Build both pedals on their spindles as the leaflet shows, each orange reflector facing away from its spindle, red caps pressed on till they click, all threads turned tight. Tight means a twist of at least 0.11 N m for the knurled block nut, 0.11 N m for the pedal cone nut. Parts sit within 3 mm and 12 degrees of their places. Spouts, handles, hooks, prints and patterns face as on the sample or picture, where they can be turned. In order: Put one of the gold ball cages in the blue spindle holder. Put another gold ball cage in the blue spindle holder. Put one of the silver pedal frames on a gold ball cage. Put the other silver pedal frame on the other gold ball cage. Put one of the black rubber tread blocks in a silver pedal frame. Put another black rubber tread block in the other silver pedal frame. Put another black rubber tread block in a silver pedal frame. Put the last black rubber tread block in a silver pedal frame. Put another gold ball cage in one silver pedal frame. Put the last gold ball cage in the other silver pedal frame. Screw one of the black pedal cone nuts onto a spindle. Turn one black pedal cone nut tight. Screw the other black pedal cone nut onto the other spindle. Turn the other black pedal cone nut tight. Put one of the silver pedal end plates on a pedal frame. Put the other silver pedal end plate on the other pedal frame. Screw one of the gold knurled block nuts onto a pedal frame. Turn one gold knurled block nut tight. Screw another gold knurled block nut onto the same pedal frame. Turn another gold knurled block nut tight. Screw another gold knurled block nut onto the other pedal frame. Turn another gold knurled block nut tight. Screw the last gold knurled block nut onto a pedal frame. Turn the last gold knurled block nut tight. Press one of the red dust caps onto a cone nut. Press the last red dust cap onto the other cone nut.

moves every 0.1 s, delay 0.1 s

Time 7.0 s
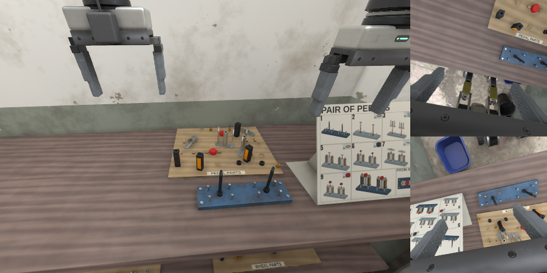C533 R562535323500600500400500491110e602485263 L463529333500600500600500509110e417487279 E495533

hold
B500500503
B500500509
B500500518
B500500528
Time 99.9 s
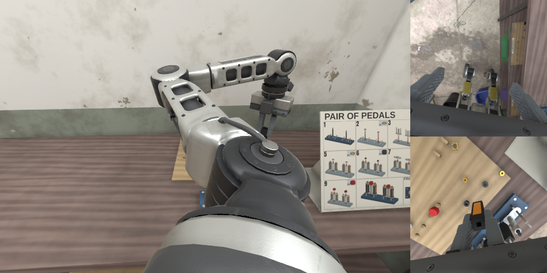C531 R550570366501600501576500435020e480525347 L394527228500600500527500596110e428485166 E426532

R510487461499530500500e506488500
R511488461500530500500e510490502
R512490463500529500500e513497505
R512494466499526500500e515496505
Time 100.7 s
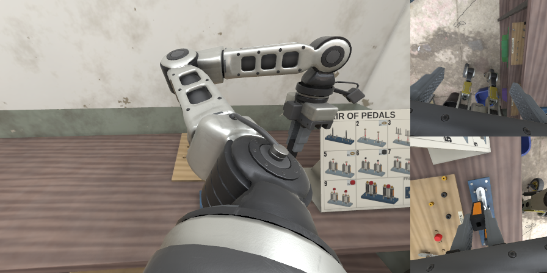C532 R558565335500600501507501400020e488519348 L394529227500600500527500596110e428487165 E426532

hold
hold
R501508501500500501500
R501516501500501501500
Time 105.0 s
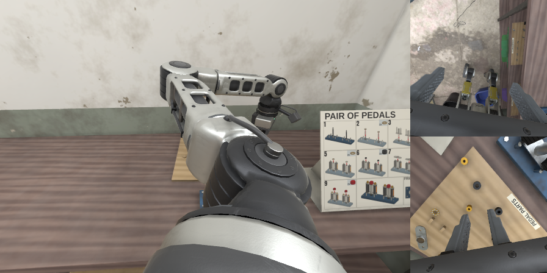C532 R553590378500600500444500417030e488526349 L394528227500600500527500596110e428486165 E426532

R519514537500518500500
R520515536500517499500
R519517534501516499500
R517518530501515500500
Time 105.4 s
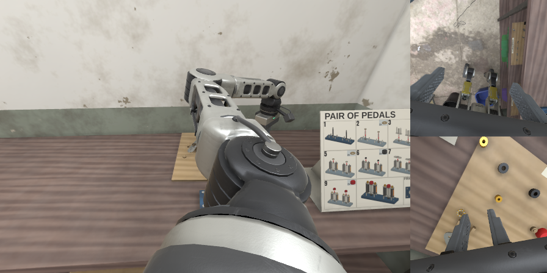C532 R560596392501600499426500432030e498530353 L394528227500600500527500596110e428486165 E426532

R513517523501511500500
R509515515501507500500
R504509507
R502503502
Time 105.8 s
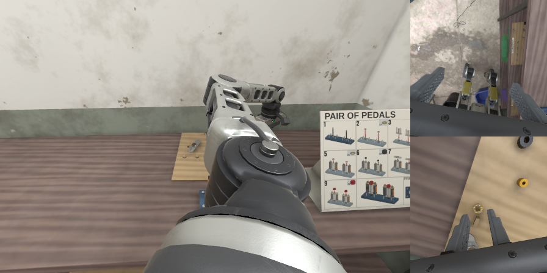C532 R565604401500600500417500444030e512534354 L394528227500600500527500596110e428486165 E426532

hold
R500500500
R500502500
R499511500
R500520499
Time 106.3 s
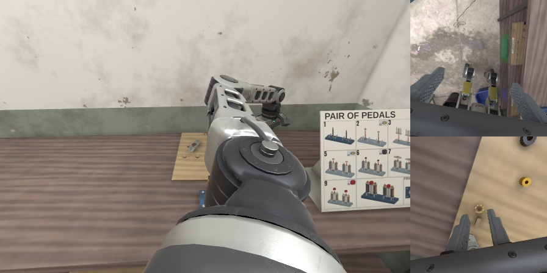C532 R565604401500600500417500444030e512534354 L394528227500600500527500596110e428486165 E426532

R500520500
R500514500
R500507500
hold
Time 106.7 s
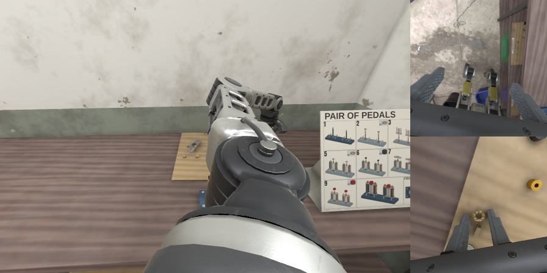C532 R565612401500600500417500444030e514536354 L394528227500600500527500596110e428486165 E426532

hold
R500500500500500500482
hold
hold
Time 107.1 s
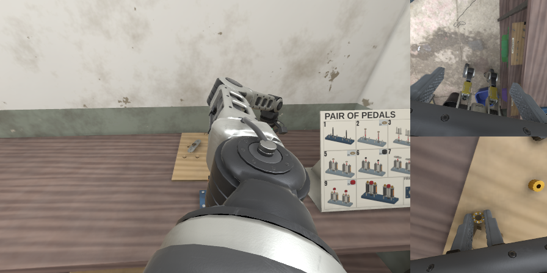C532 R565612401500600500417500444019e514536354 L394528227500600500527500596110e428486165 E426532

hold
hold
R500500500500500500490
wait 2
R499485496500499500500
R498469491499496500500
R493466479500491500500
R489470467500486500500e463490496
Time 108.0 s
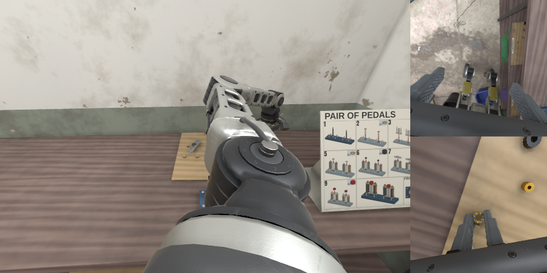C532 R564606399500600500419500442019e510534354 L394528227500600500527500596110e428486165 E426532

R486474462500483500500
R485478461499482500500
R483481461499482500500
R483483461499482500500
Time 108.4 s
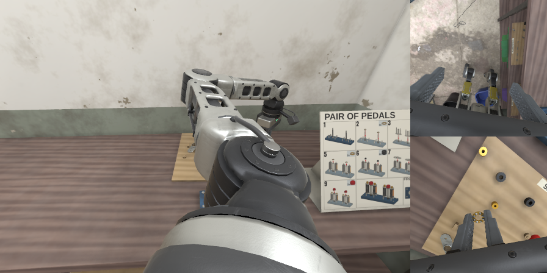C531 R558593385500600501435501424019e494528353 L393528228500600500527500596110e428485166 E426532

R484484461499482500500
R485484460499482500500
R487483460499482500500
R489483459499482500500
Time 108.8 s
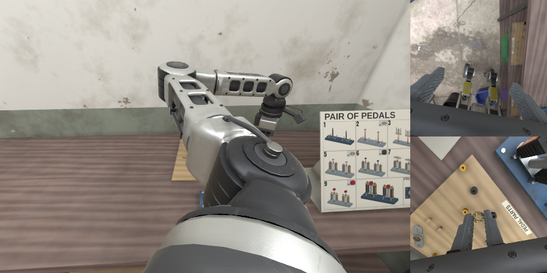C531 R551585368500600501458501409019e482523348 L394527228500600500527500596110e428485166 E426532

R493485458499482500500
R497486458499482500500
R501488459499482500500
R505491462499483500500
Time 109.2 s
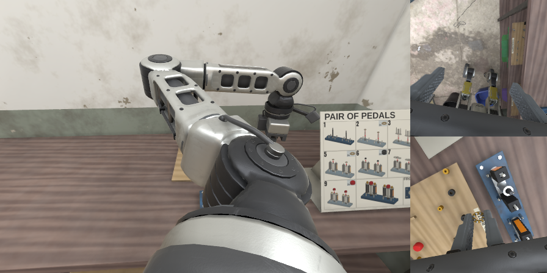C531 R548577347500600501488501401019e476519344 L394527228500600500527500596110e428485166 E426532

R507497470499487500500
R506503480499491500500
R503504491
hold
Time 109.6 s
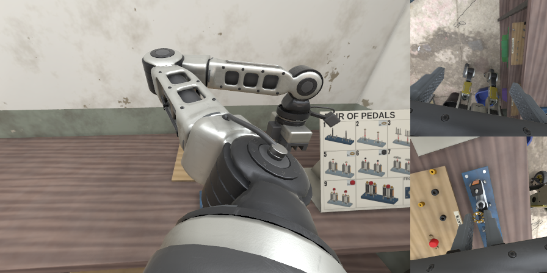C531 R550576336500600500505500400019e479517345 L394527228500600500527500596110e428485166 E426532

R500500500
hold
R500502500
R501509500
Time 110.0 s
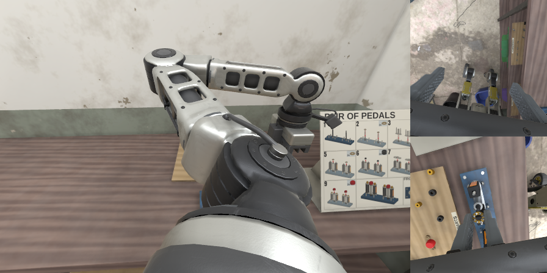C531 R550577335500600500505500400019e479517345 L394527228500600500527500596110e428485166 E426532

R501516500
R500515500
R500511500
R500509500
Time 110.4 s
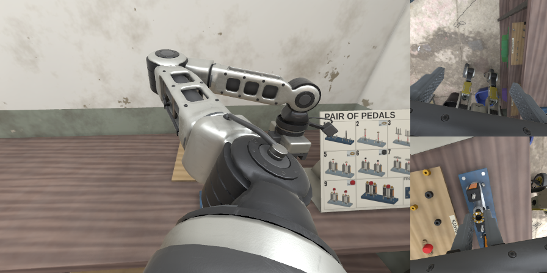C531 R550582335500600500505500400019e480518345 L393527228500600500527500596110e428485166 E426532

R500508500
R500504500
hold
hold
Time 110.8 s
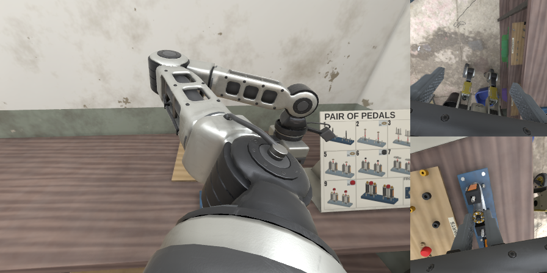C531 R551585335500600500505500400019e480518346 L393527228500600500527500596110e428485166 E426532

R500502500
R500505500
R500505500
R500504500
R500503500
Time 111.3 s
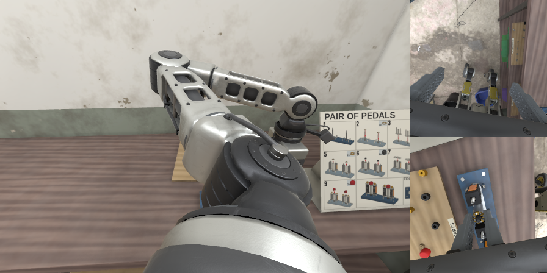C531 R551586336500600500505500400019e480518346 L393527228500600500527500596110e428485166 E426532

hold
hold
R500501500500500500511
hold
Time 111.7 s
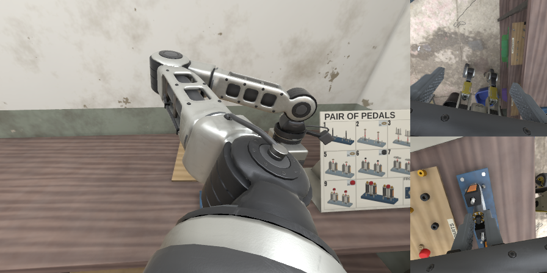C531 R551587336500600500505500400018e481518346 L393527228500600500527500596110e428485166 E426532

hold
hold
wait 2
R499484502
R497470507500502500500
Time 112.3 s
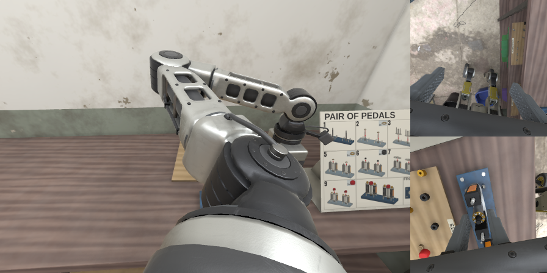C531 R550585336500600500505500400029e480518345 L394527228500600500527500596110e428485166 E426532

R489475521500509502500
R481489536500515503500e485504492
R478499544500518504500
R477505545500518504500
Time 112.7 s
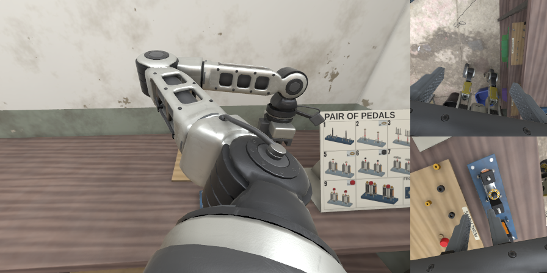C531 R545578347497600500489500401029e475518343 L393527228500600500527500596110e428485166 E426532

R477508544501518504500
R477510544502519504500
R477511545502519503500
R478510545502518503500
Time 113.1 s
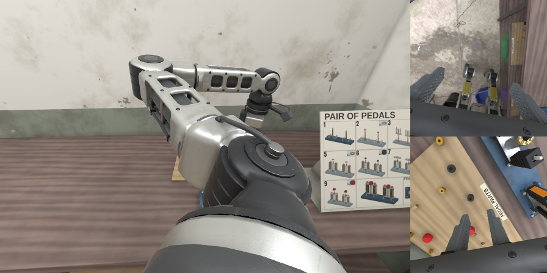C531 R533582369492600503459500409029e471520341 L394527228500600500527500596110e428485166 E426532

R478510544502518503500
R479510544503519503500
R479510545503519503500
R478510545503519503500
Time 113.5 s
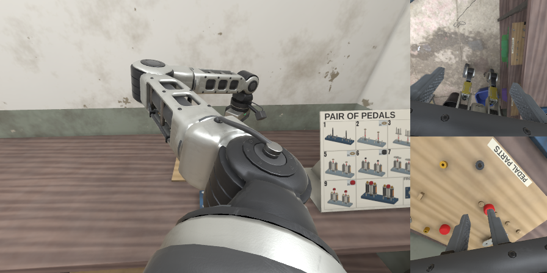C531 R524587389489599509435500424029e472523342 L393527228500600500527500596110e428485166 E426532

R478510545503518503500
R479510545503518503500
R480510545504519502500
R480510545504519501500
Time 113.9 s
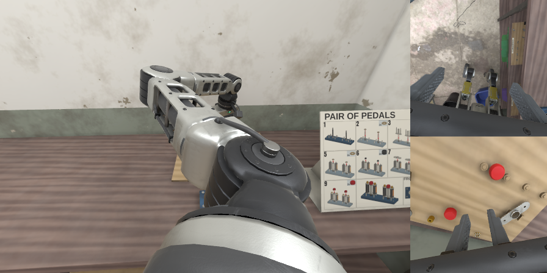C531 R514591409489598516417500444029e475527345 L394527228500600500527500596110e428485166 E426532

R480511545504518502500
R481512544504518502500
R483513541504517501500
R485514537503515501500
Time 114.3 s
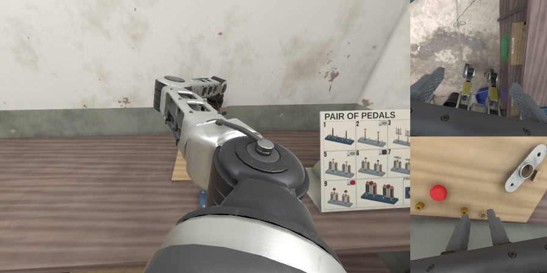C531 R505596426492597523406500465029e480532348 L394527228500600500527500596110e428485166 E426532

R489515528503512501500
R494515519502508500500
R497509510
R500502504501501500500
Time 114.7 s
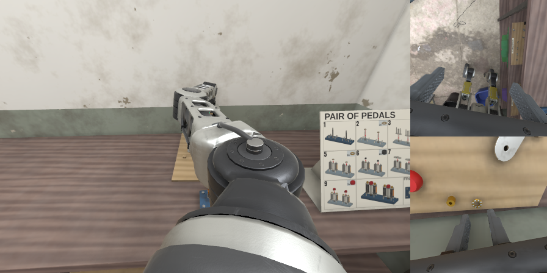C531 R501603437495596526402500480029e491540352 L394527228500600500527500596110e428485166 E426532

hold
hold
R501510500500504500500
R501520501500508500500
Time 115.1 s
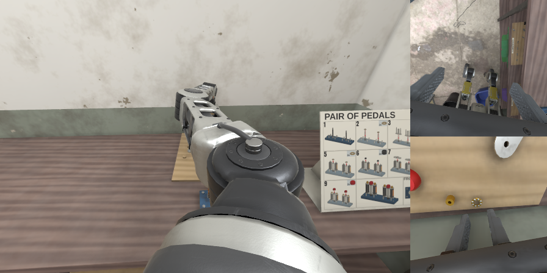C531 R501604437495596527401500483029e491541352 L394527228500600500527500596110e428485166 E426532

R501520501500506500500
R501514500
R501507500
hold
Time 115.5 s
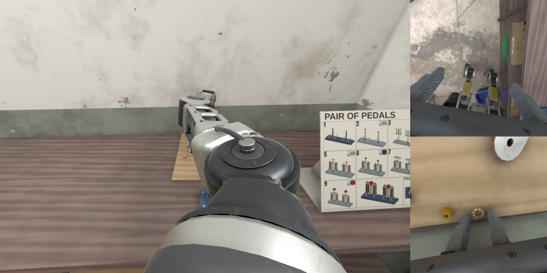C531 R501610437497596527401500488029e493545352 L394527228500600500527500596110e428485166 E426532

hold
R500500500500500500483
hold
hold
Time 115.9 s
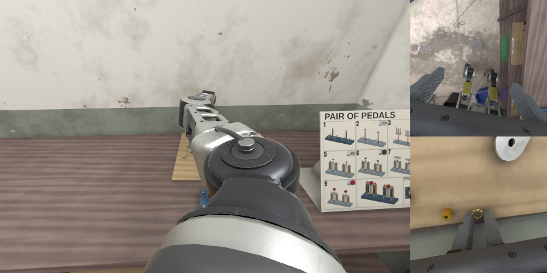C531 R501611437497596527401500488019e493545352 L393527228500600500527500596110e428485166 E426532

hold
hold
R500500500500500500490
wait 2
R501485496
R504470490500499500500
R509470479500496500500
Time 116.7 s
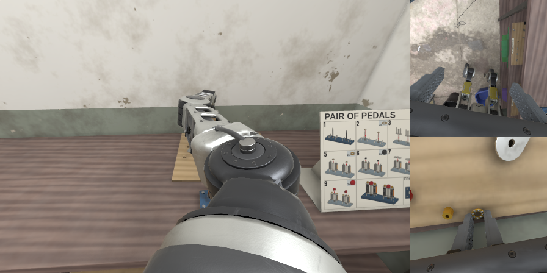C531 R502606436497596527401500488018e488540351 L394527228500600500527500596110e428485166 E426532

R514479469500495499500
R517484463500494499500e469481485
R520486457500493500500e475482486
R523488453499492500500e481482487
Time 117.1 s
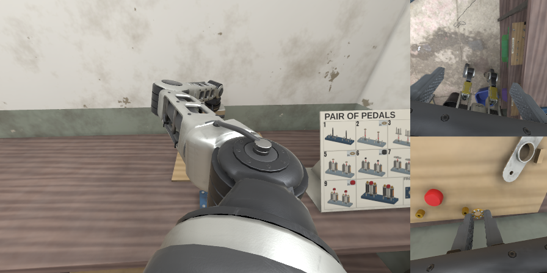C531 R507597425495596528402500481018e477533346 L393527228500600500527500596110e428485166 E426532

R524490453499492499500e485486489
R524491453499492500500
R525492453499492500500
R525492454500492500500
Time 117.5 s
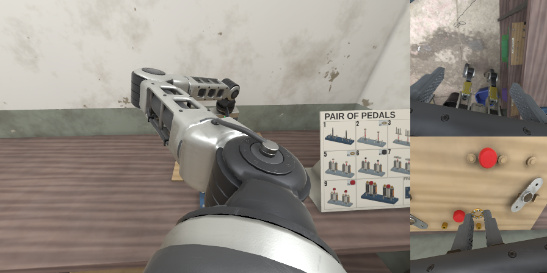C531 R517592404492596527405500470018e470525341 L393527228500600500527500596110e428485166 E426532

R526491454500492499500
R527491454499492499500
R527491455499492500500
R528491455499492500500
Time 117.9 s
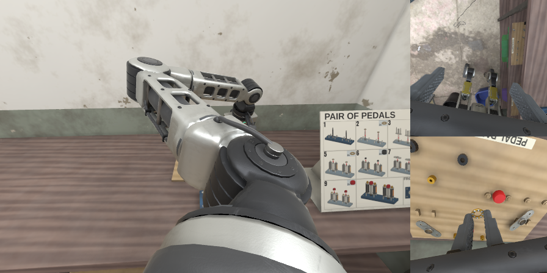C531 R528588383489596526409501459018e470520340 L393527228500600500527500596110e428485166 E426532

R528491455499492500500
R528491455499492500500
R529491456499492500500
R529491456500492499500
